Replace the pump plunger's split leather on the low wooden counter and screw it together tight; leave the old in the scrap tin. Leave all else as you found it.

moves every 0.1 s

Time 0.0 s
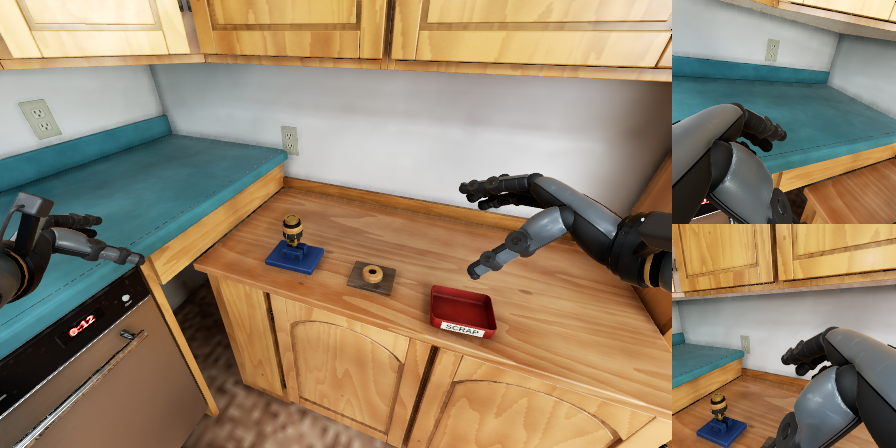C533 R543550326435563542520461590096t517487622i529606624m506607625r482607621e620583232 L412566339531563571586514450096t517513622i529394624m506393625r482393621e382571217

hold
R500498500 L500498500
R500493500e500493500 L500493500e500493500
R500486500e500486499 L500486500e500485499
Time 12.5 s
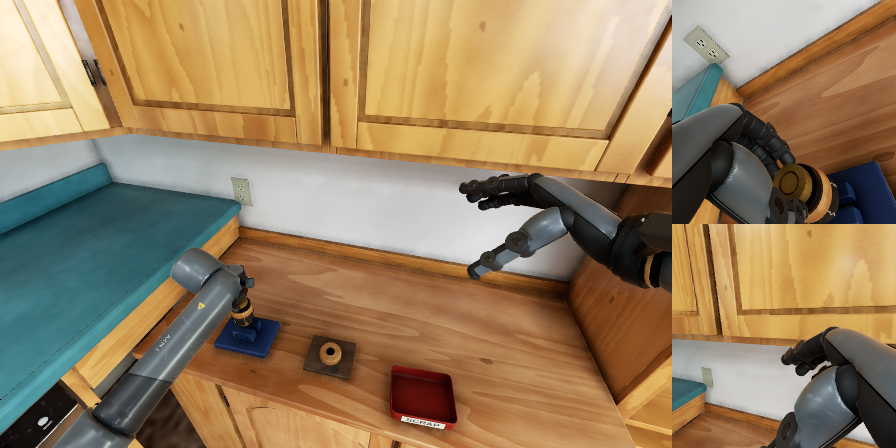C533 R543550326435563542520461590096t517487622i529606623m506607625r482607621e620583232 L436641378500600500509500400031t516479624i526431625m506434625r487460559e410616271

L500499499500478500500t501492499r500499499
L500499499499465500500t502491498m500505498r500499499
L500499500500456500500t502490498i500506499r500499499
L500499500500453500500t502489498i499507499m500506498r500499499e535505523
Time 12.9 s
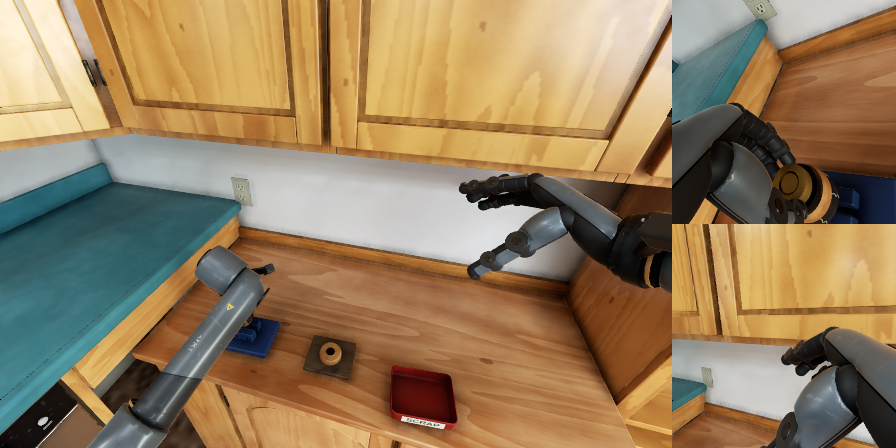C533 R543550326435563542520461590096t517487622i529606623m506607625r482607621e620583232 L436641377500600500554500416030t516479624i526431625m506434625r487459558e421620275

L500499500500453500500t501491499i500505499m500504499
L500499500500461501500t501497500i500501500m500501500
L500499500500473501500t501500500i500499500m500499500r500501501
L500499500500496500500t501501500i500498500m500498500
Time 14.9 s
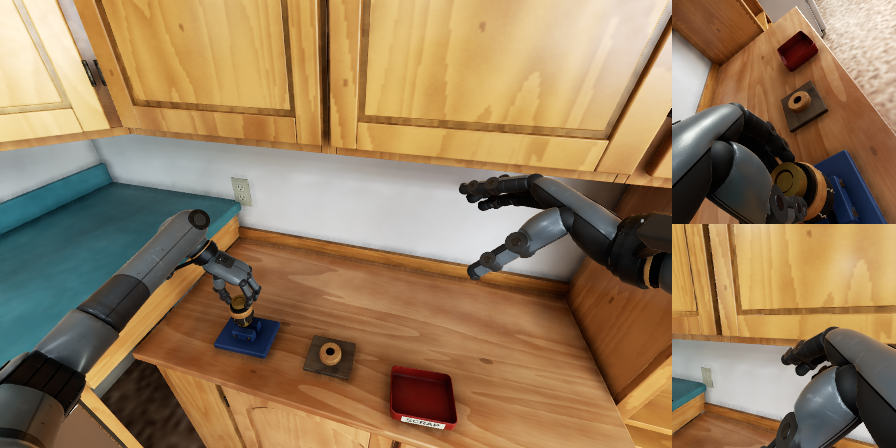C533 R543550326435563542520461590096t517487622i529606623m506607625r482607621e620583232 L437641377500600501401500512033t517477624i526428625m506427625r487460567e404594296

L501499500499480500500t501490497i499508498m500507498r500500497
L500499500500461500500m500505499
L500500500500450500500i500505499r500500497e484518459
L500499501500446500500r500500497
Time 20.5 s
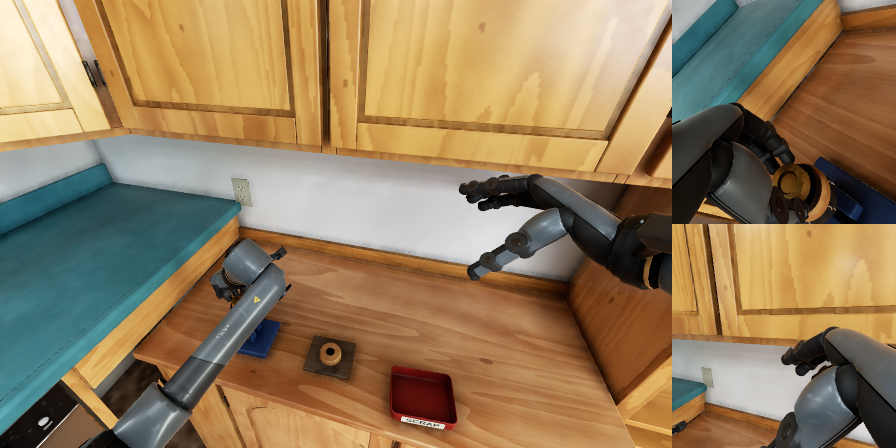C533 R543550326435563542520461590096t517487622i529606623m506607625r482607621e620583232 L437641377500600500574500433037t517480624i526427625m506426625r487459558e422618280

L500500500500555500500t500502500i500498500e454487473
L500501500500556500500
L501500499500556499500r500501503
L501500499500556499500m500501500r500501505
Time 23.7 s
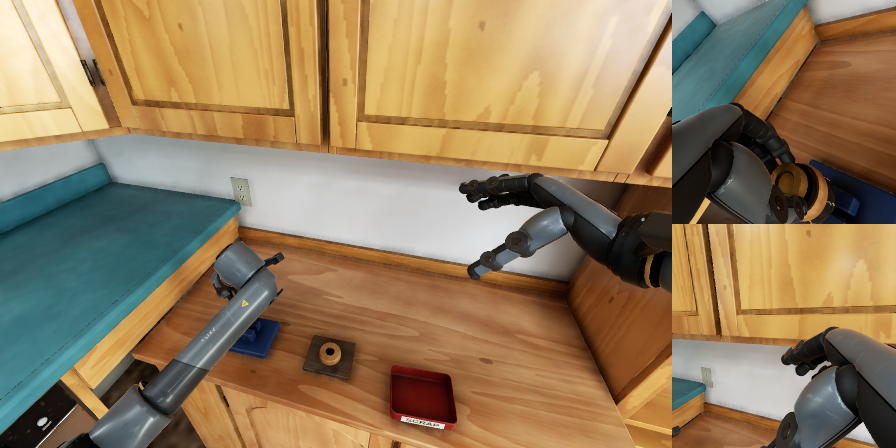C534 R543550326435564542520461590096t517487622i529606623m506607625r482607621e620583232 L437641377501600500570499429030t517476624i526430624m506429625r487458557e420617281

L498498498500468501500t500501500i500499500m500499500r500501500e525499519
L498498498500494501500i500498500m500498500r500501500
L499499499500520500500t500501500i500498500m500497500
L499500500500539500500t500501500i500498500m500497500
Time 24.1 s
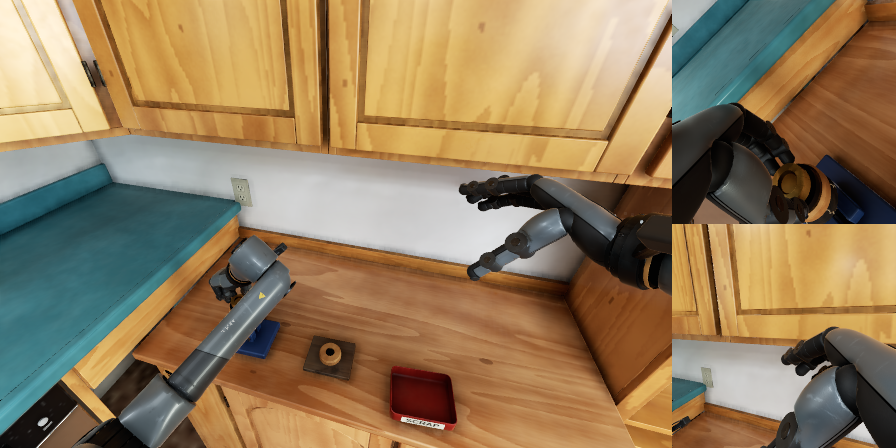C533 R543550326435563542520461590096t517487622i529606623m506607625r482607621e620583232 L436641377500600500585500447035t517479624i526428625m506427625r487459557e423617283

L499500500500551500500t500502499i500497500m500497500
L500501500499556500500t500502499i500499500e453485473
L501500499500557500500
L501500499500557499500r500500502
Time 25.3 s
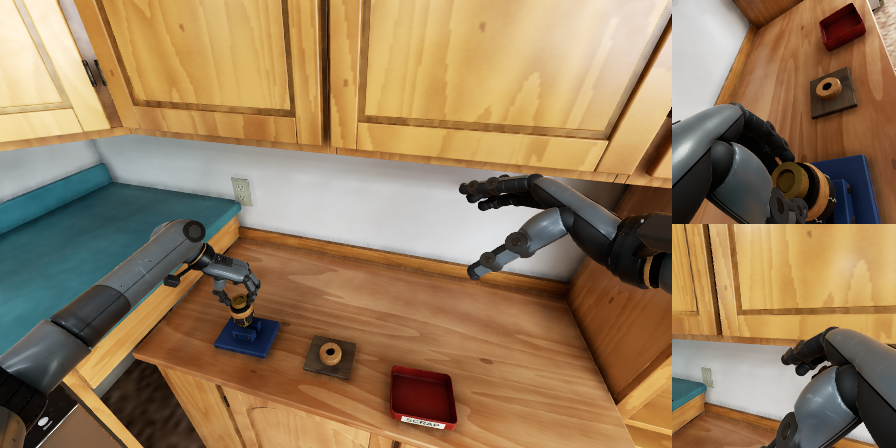C533 R543550326435563542520461590096t517487622i529606623m506607625r482607621e620583232 L437641378499600499403499476034t517479623i526428625m506428625r487460566e398591291

L501498500500532499500t500499500i500502500m500501500
L501499500500506499500t500494499i500503499m500502499r500500498
L501499500501481500500t500490498i500504499m500505498r500500497
L501500499501462500500
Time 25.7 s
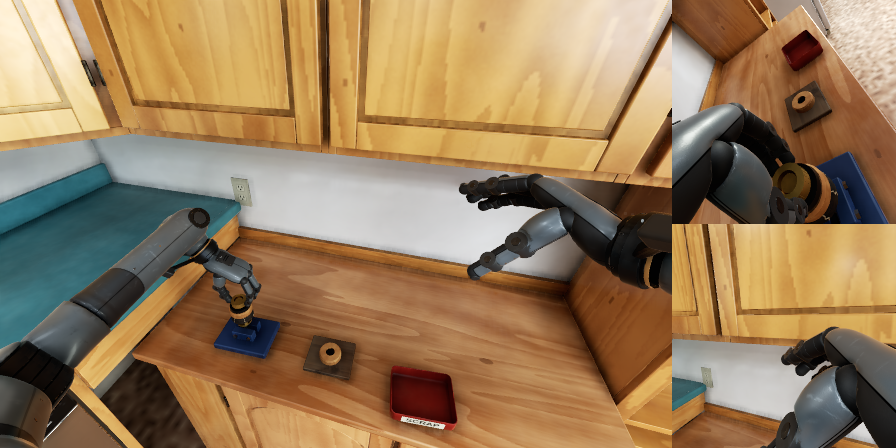C534 R543550326435563542520461590096t517487622i529606623m506607625r482607621e620583232 L437640377499600500400499499031t517478623i526430625m506431624r487460565e400590294

L500500499500450500500t501489498i500505499m500504499r500500497
L500500499500447500500r500500497e481509460
L501500499501447500500m500505499
L501500499501447499500r500500497
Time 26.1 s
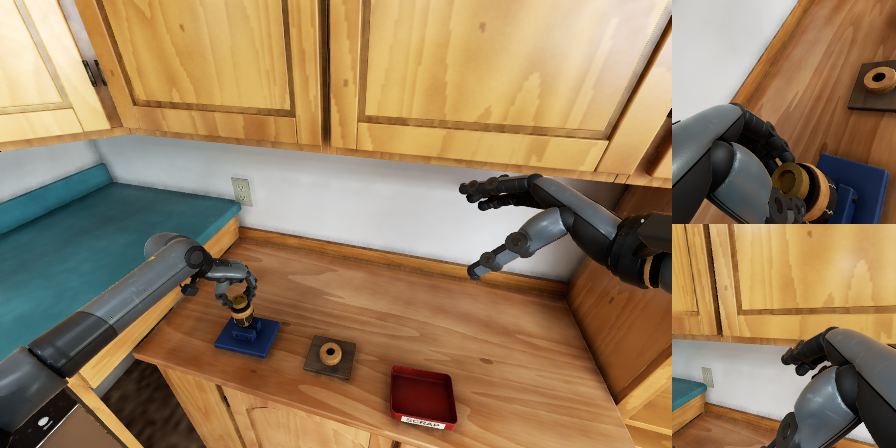C533 R543550326435563542520461590096t517487622i529606623m506607625r482607621e620583232 L437640378499600499429499430030t516477623i526430625m506431624r487460562e392594278

L501500499501447499500e507523479
L500500500501447500500
L500500500501446500500i500506499r500499497
L500500500500445501500
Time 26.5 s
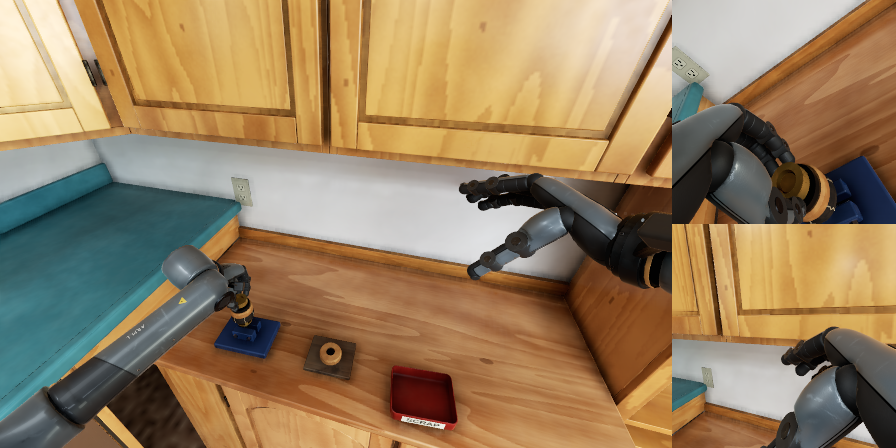C533 R543550326435563542520461590096t517487622i529606623m506607625r482607621e620583232 L437640377501600500501500400030t516477623i526430625m506431624r487459559e398605272

L500500500500444501500
L499500500500444501500
L499499500500445501500t502492499i500505499m500504499r500499499
L500499499500452501500t501496500i500502500m500501500r500499500
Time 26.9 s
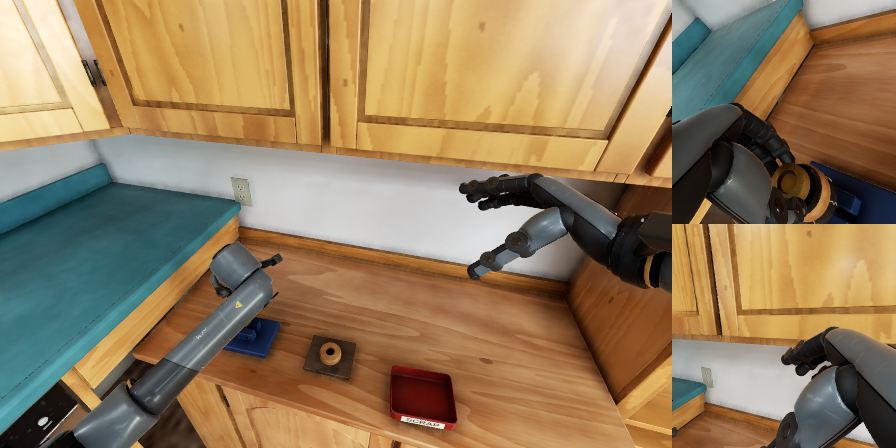C533 R543550326435563542520461590096t517487622i529606623m506607625r482607621e620583232 L436641377501600500574499433030t517478623i526430625m506431624r487458557e416615281

L500499499499463501500t499500500i500499500m500499500r500500501e531502523
L500499499499478501500t500501500i500498500m500498500r500501501
Lt500501500i500498500m500498500
Lt500502500i500498500m500497500
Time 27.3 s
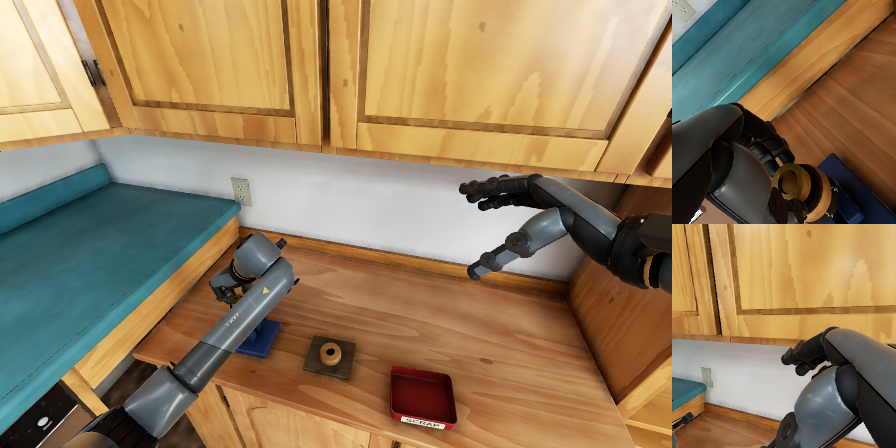C533 R543550326435563542520461590096t517487622i529606623m506607625r482607621e620583232 L437641377500600500593500463034t516479624i526428625m506429625r487459558e424615287

Li500498500
L500500500500501500500
L500500500500510500500m500498500r500501503
L500500500500523500500t501500500r500501505
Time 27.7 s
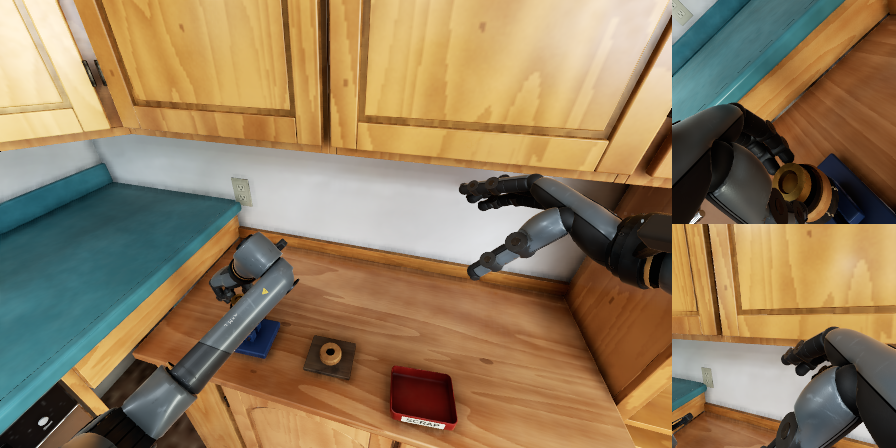C534 R543550326435563542520461590096t517487622i529606623m506607625r482607621e620583232 L436640377500600500591500458038t516481624i526426625m506427625r487459558e423615286

L500500500500537500500r500501506
L499500500500549500500r500500506
L499500500500554500500e455483473
L500500499500555500500
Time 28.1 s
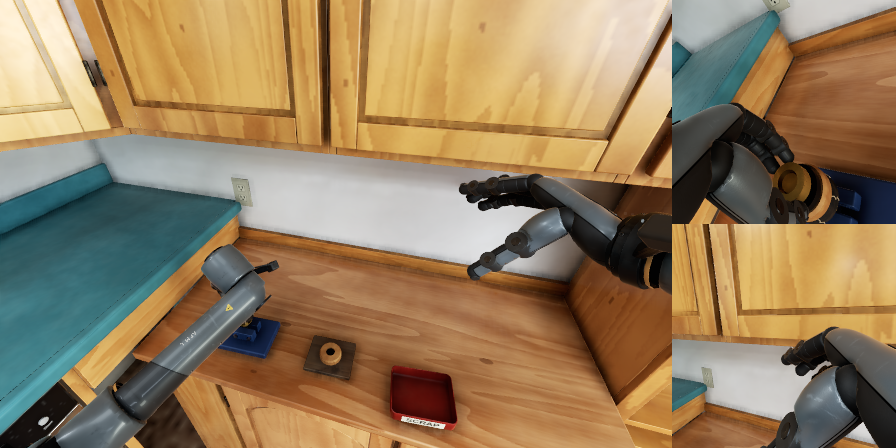C533 R543550326435563542520461590096t517487622i529606623m506607625r482607621e620583232 L436641377499600500545500411039t517481624i526426625m506426625r487460565e407611276

L501500499500555499500r500500501
L501500500499555499500
L500500501500555499500
L500499501500553499500
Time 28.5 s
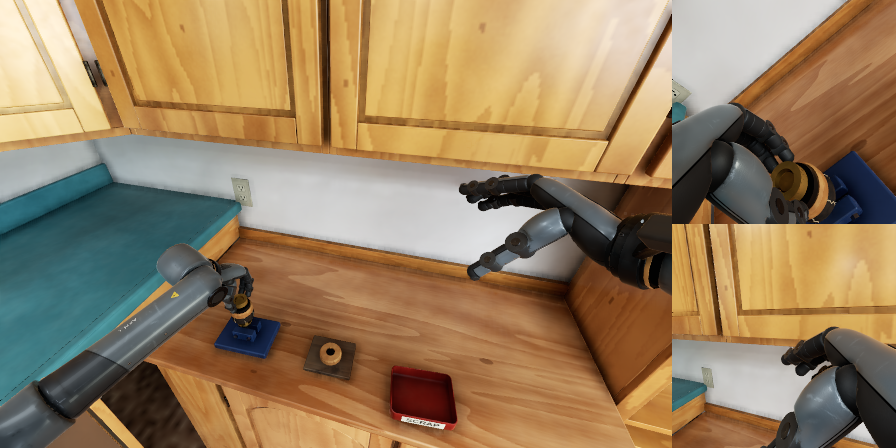C533 R543550326435563542520461590096t517487622i529606623m506607625r482607621e620583232 L437641377499600499474499403039t517481624i526426625m506426625r487460566e393599273

L499499500500552499500e492475521
L500499501500552499500t500499500i500501500m500501500
L501498501500553499500t500495500i499506500m500505500
L501498501499555499500
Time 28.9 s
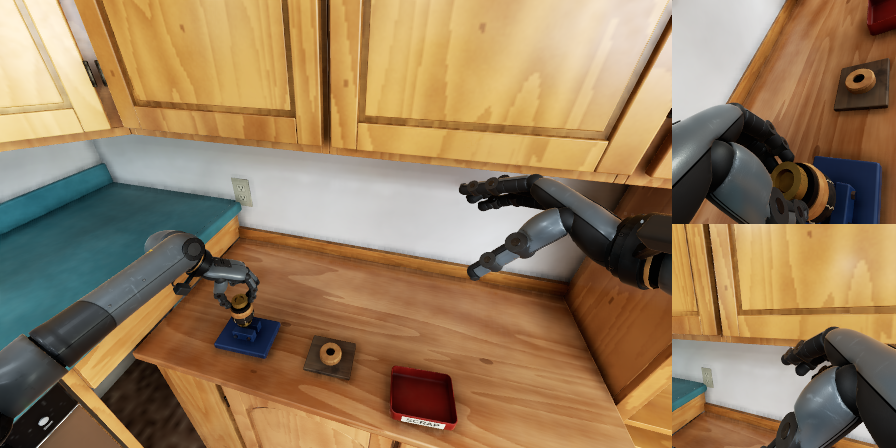C533 R543550326435563542520461590096t517487622i529606623m506607625r482607621e620583232 L437641377499600500413499450038t517480624i526426625m506426625r487460566e393590284

L501498501499549499500t500495500i499506500m500505500
L501498501500539499500t500498499i500503499m500500499
L501498500500517500500t500493499i500503499m500501499r500500499
L501498500499490500500t500489498i500505499m500502499r500500497
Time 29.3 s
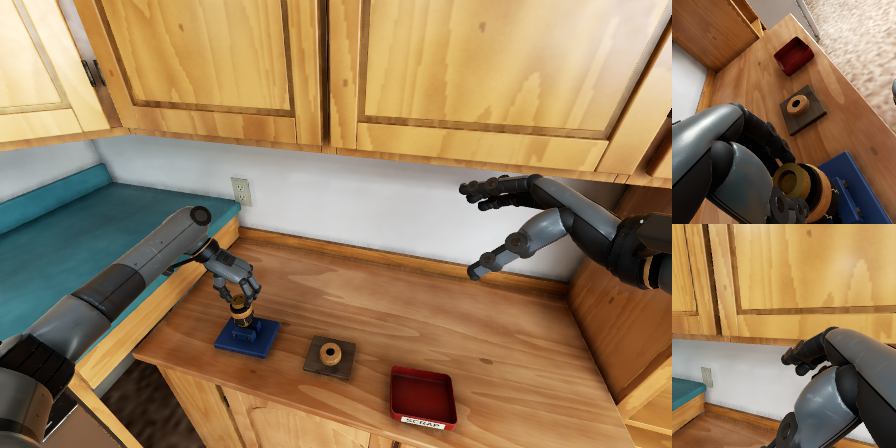C534 R543550326435564542520461590096t517487622i529606623m506607625r482607621e620583232 L437640377500600501401500512032t518479624i526430625m506430624r487460566e401588297

L500499499500468500500t500488498i500505499m500504499
L500499499500454500500t500492498i500504499m500502499r500500497
L500500499500448500500t501493499m500502500r500500497
L500500499500448500500t502492499e483506464
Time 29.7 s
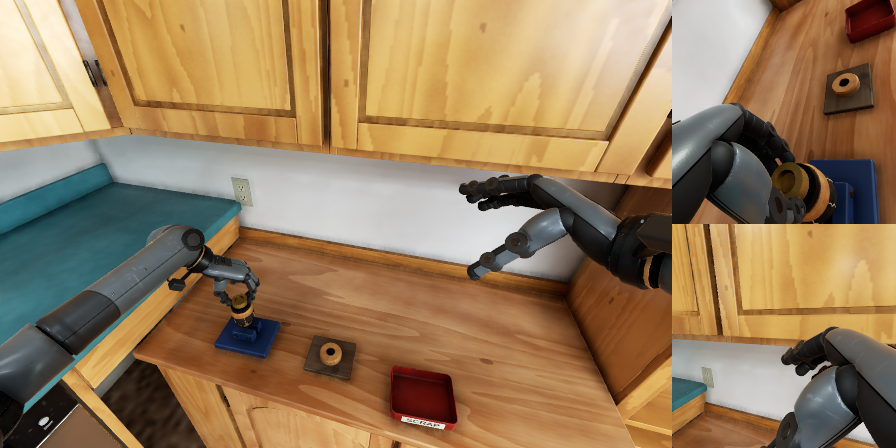C533 R543550326435563542520461590096t517487622i529606623m506607625r482607621e621583232 L437640378499600499412499452031t516477623i526430625m506430624r487460562e392590283

L500500499500449500500t503491498i500506499m500504499r500500497
L501500499501450500500t503490498r500500497
L501500499501449500500
L500500500501447500500r500499498
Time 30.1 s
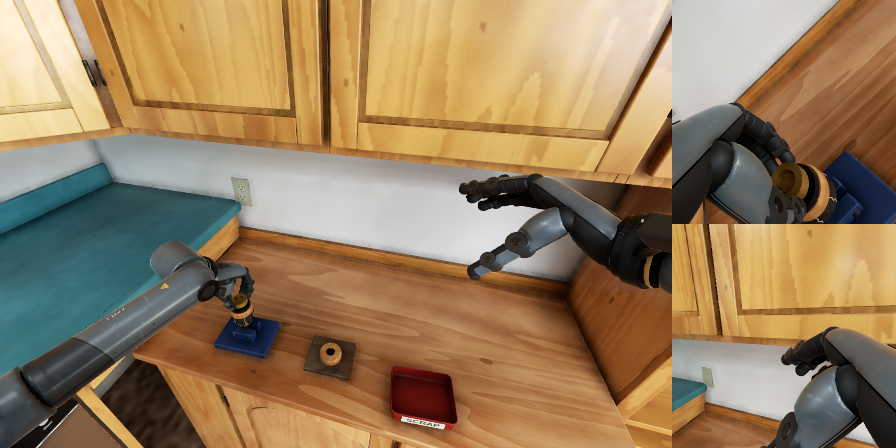C533 R543550326435564542520461590096t517487622i529606623m506607625r482607621e621583232 L437640377500600499469499405030t516477623i526429625m506430624r487460559e391596273

L500500500500445500500
L500499500500444501500
L499499500500444501500r500499499
L499499500500444501500
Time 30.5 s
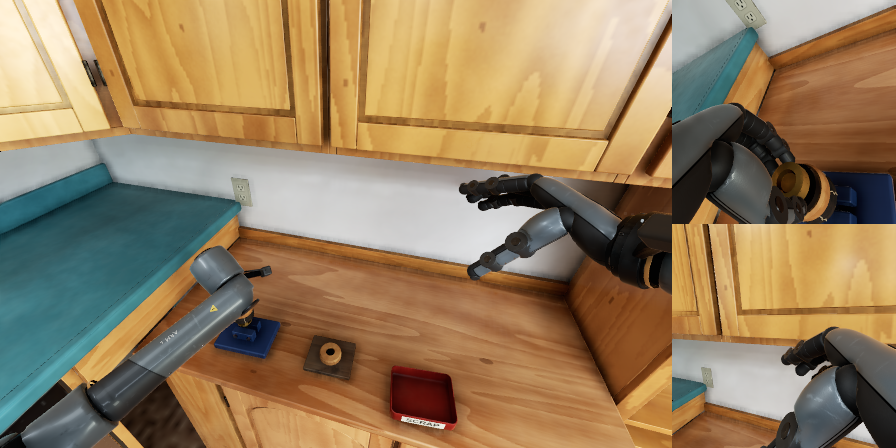C533 R543550326435564542520461590096t517487622i529606623m506607625r482607621e620583232 L437640377501600500539499408030t517477624i526429625m506430624r487459558e404609277

L500499500500447501500t501494499i500504499m500502499
L500498499500457501500t500498500i500501500m500501500
L500498499499473501500t499500500i500499500m500499500r500501501
L500499499499499501500t500501500i500498500m500498500
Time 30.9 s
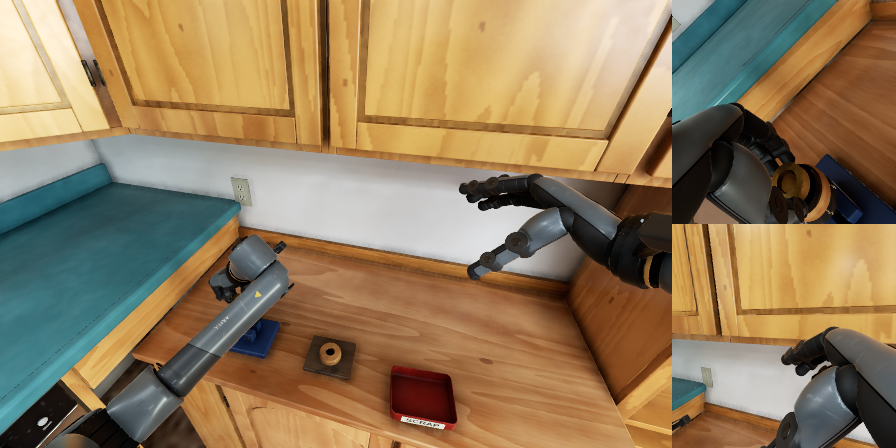C534 R543550326435564542520461590096t517487622i529606623m506607625r482607621e620583232 L437640377501600501589499454032t517478624i526429625m506430624r487458557e420614286

L500499499499523501500t500501500i500497500m500497500
L499500499500541501500t500502500i500497500m500497500e462490478
L499500500500551500500t500502500
L499501500499555500500t500502500
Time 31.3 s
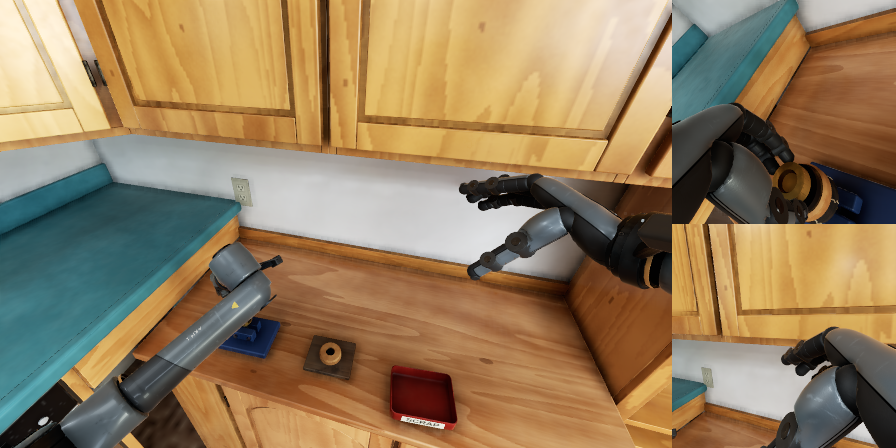C533 R543550326435563542520461590096t517487622i529606623m506607625r482607621e620583232 L436640377500600500564500423037t517480624i526426625m506427624r487459558e407610279

L500501500500556500500r500501503
L501500499500556499500m500499500r500501506
L501500499500555499500
L500500500500553499500r500500505
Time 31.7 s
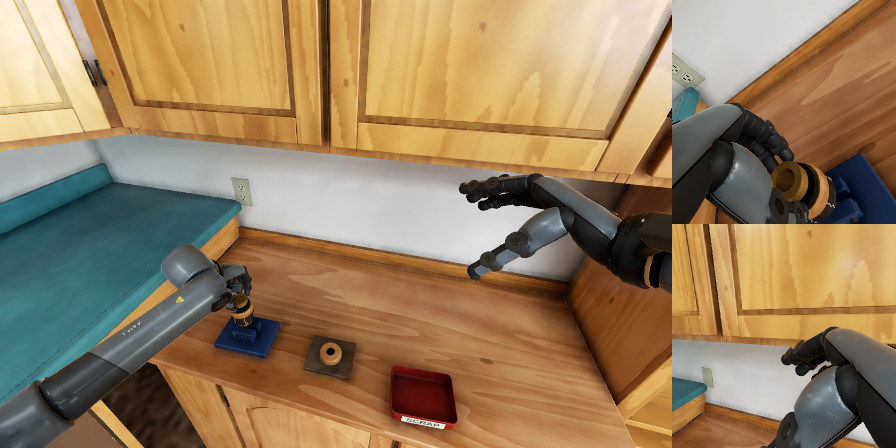C533 R543550326435563542520461590096t517487622i529606623m506607625r482607621e620583232 L437640377499600499476499403039t517481624i526425625m506426624r487460563e392598273

L499500501500551499500r500500503
L499499501500550499500
L500499501500550500500t500497500i500503500m500501501r500500502
L501498501500552500500t500494500i499506500m500504501
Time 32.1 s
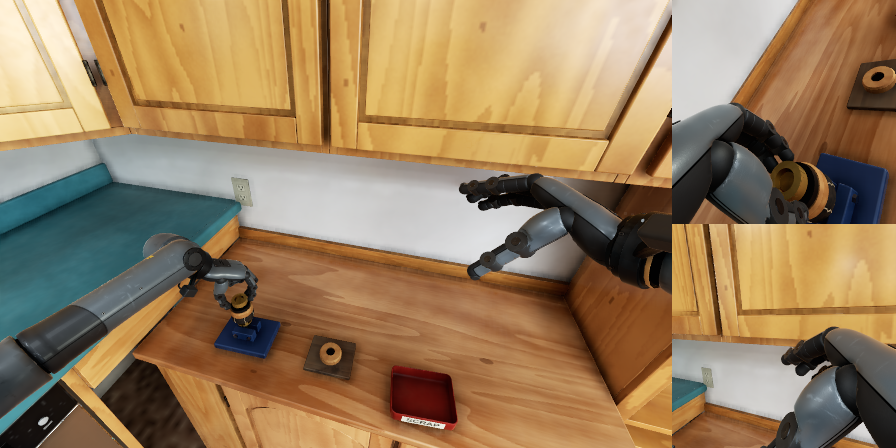C533 R543550326435563542520461590096t517487622i529606623m506607625r482607621e620583232 L437640377498600500416499446039t517481624i526426625m506426624r487460566e390588282

L501498501499554499500i499506500m500505500
L501498501499547499500t500495500i499507500m500506500
L501498501499537499500t500500499i500502499m500506499
L501498500499522500500t500498499i500503499m500501499
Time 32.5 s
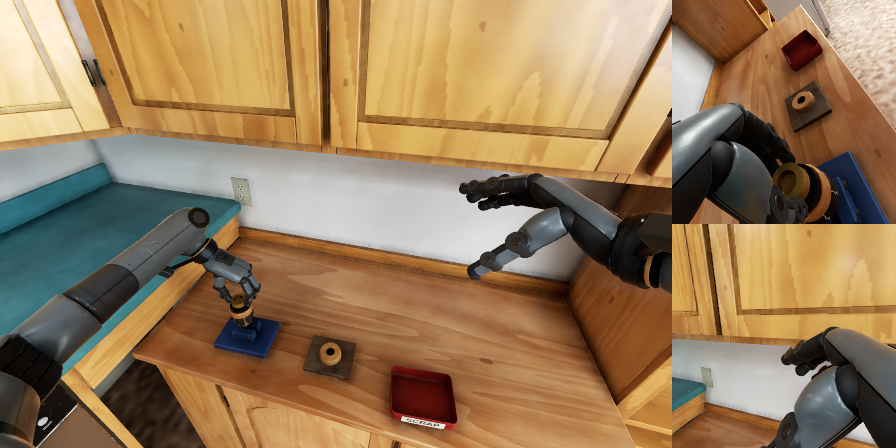C534 R543550326435564542520461590096t517487622i529606623m506607625r482607621e620583232 L437640377500600500401500511032t517479624i526430626m506431625r487460567e400586297

Lt500493499i500505499m500501499r500500499
L500499499500502500500t500488498i499506499m500502499r500500497
Lt500489498
Lr500500497
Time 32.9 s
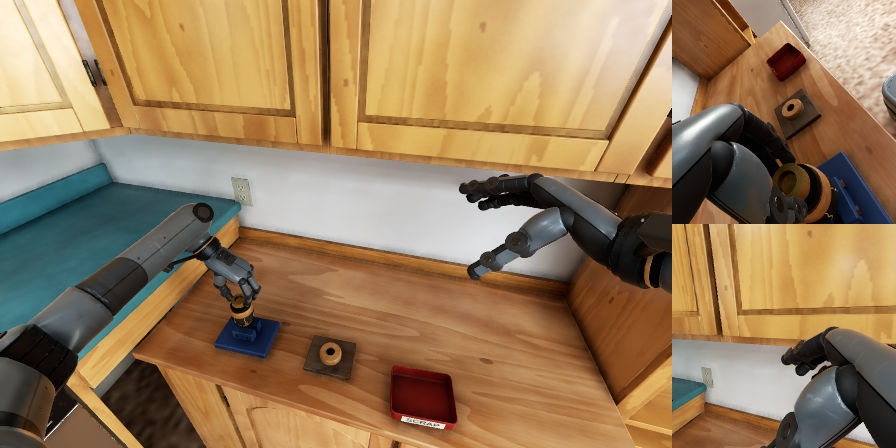C533 R543550326435563542520461590096t517487622i529606623m506607625r482607621e621583232 L437640377500600500402500518031t517478624i526430625m506431624r487460565e402586299

L501499500500499500500r500500497
L501499500500490500500r500500497
L500499499500477500500
L500499499500462500500t501489498m500503499r500500497
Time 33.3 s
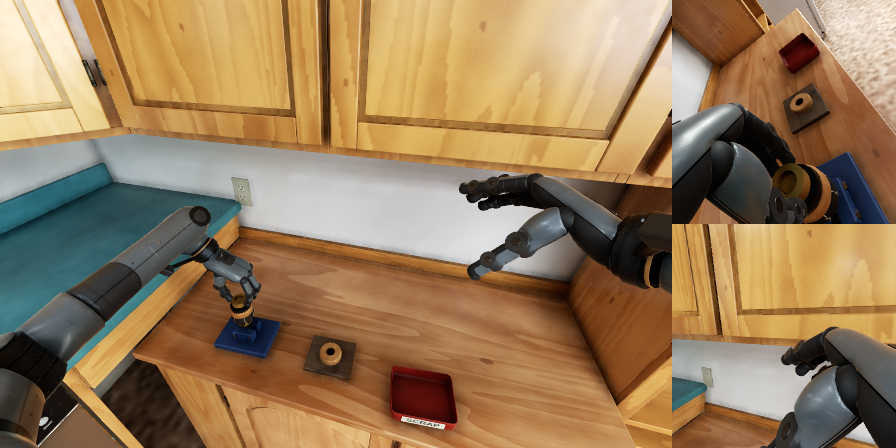C533 R543550326435563542520461590096t517487622i529606623m506607625r482607621e620583232 L437640377500600500400500502031t516478624i526430625m506431624r487460561e398587295

L500500499500451500500t502489498i499506499
L499500499500448500500t502488498i499507499m500504499r500499497
L500500499500449500500e488513465
L500501499501450500500i499508498r500499498e498523469
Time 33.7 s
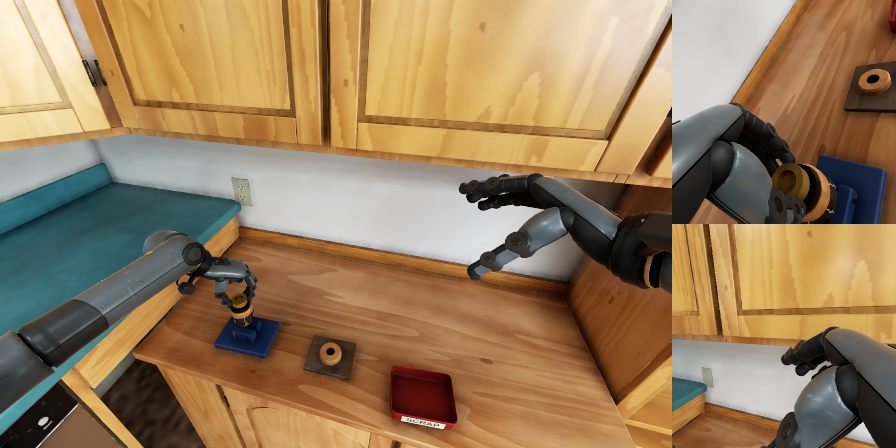C533 R543550326435563542520461590096t517487622i529606623m506607625r482607621e620583232 L437640378499600499425499434030t515477624i526430625m506431625r487459558e389589280

L500500499501450500500t503488498r500499499
L500500499500449500500e513528485
L500500500500447500500
L500500500500445501500m500505498r500499499
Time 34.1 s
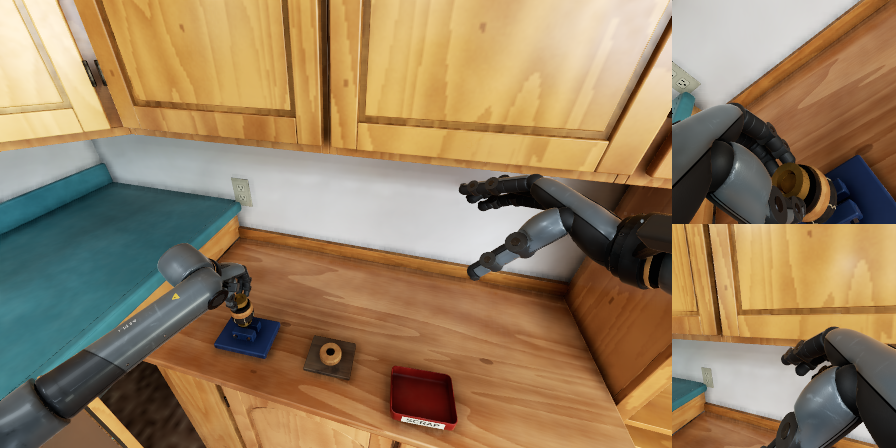C533 R543550326435563542520461590096t517487622i529606623m506607625r482607621e621583232 L437640377501600499492499400030t516477624i526430625m506431625r487458557e394601273

L500500499500444501500
L499500499500444501500
L499499500500444501500
L500499499500449502500t501493499i500504499m500502499e542513530
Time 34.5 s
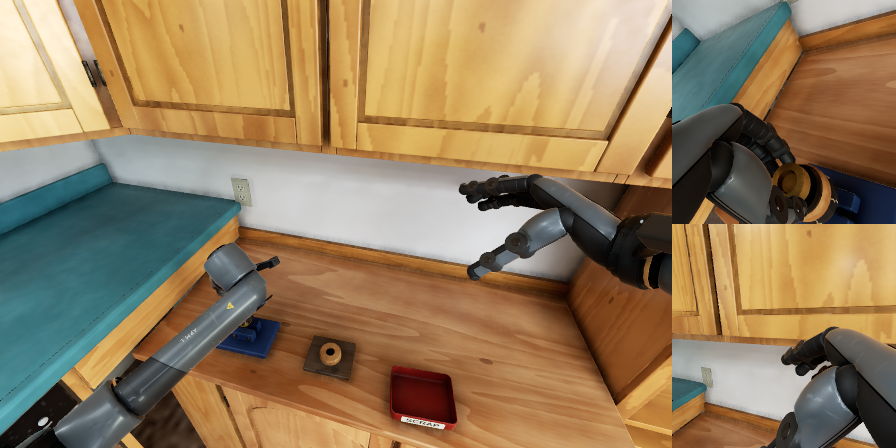C533 R543550326435563542520461590096t517487622i529606623m506607625r482607621e620583232 L436640377501600500569499427030t517477624i526430625m506431624r486457556e411612281

L500499499500459501500t500499500i500501500m500500501
L500499499499478501500t500501500i500499500m500499500
L500499499499504501500t500501500i500498500m500498500
L499500499499528500500t500502500i500498500m500498500
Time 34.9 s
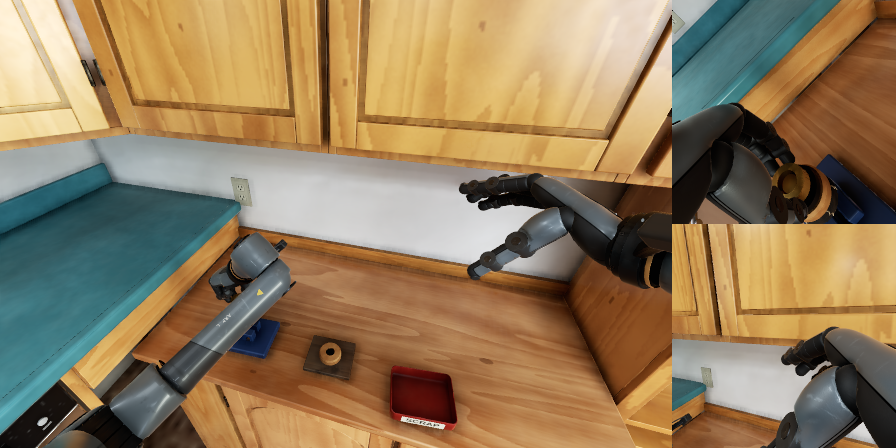C534 R543550326435563542520461590096t517487622i529606623m506607625r482607621e620583232 L437640377500600500590500456033t516479624i526429625m506430625r486457556e419613286

L499500499500545500500t500502500i500497500m500497500e460489475
L500500500500553500500t500504500i500496500m500497500
L500501500500556500500t500502500r500501501
L500501500500556500500i500499500r500501505
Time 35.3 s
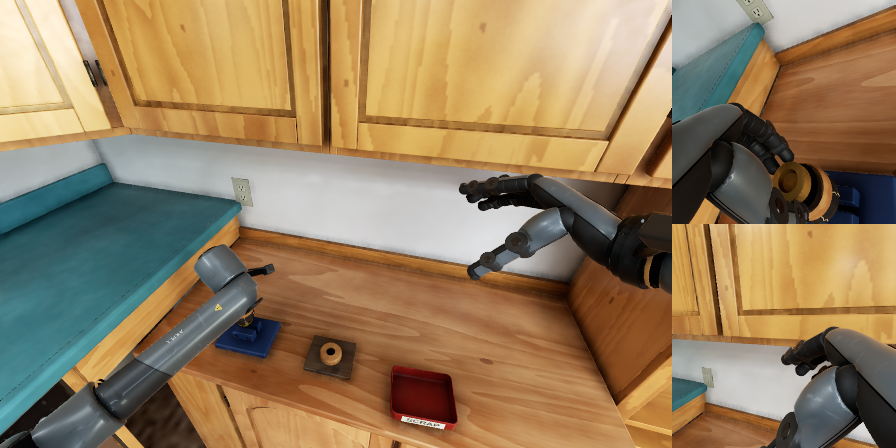C533 R543550326435563542520461590096t517487622i529606623m506607625r482607621e621583232 L436640377499600499534500406040t517482624i526424625m506426625r486458556e402607276

L501500499500556499500t500499500r500500506
L501499499500555499500r500500506
L500499500500553499500i500501500r500501505
L500500501500551499500r500501504
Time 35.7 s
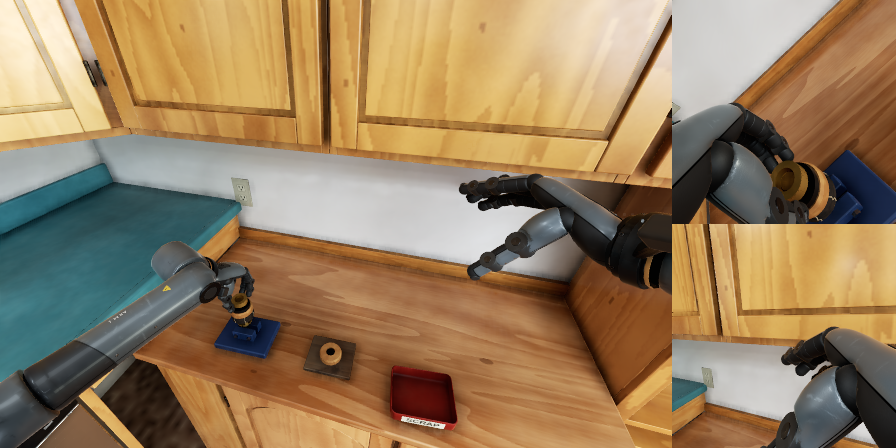C533 R543550326435563542520461590096t517487622i529606623m506607625r482607621e620583232 L437640377499600499455499411040t517481624i526425625m506426625r487459564e390594275

L500499502500550499500r500501503
L500498501500550499500t500496500i500504500m500503500
L501498501500553499500t500494499i499507499m500505500
L501498501500553499500t500493499i499507499m500505500
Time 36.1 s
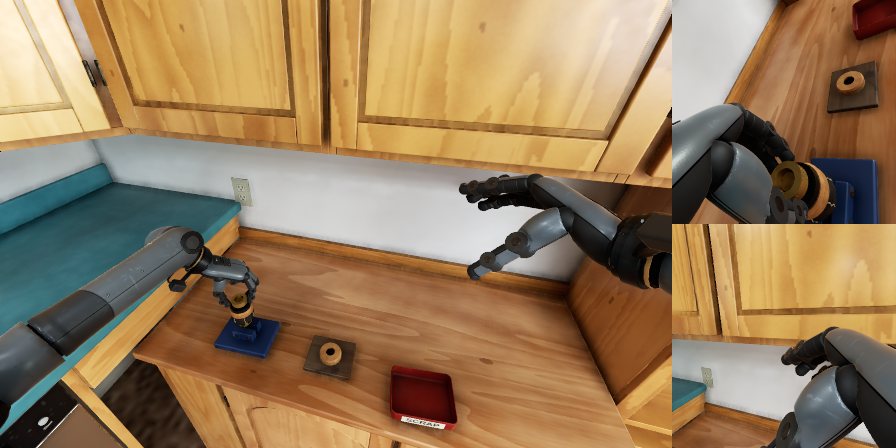C533 R543550326435563542520461590096t517487622i529606623m506607625r482607621e620583232 L437640377499600500410499457036t517480624i526427625m506427625r487460566e393587287

L501497500500545499500t500498500i500502500m500499500
L501497500500532500500t500496499i500503499m500500499
L501498500500506500500t500492498i500505499m500502499r500500498
L501499499499481500500t501488498i499506499m500505499r500500497
